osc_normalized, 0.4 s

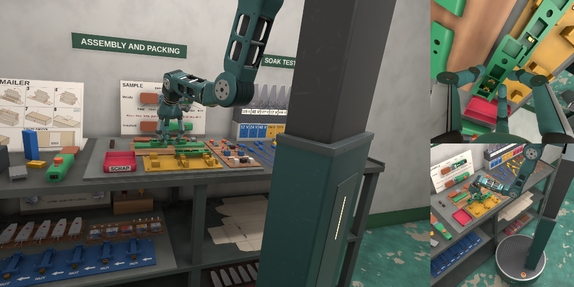R 481 -31 86, 0 0 -100, -91 41 0, 38, tips 0 -43 152, 17 10 152, -17 10 152. Base. Camera -313 537 357, 67 -70 -27, -70 -71 8

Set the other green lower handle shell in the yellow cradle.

[-0.534, -0.142, 0.038, 0.005, 0.008, 0.020, 0.69, 0.000, 0.000, 0.000, 0.000, 0.000, 0.000, 0.000, 0.000, 0.000, 0.000, 0.000, 0.000]
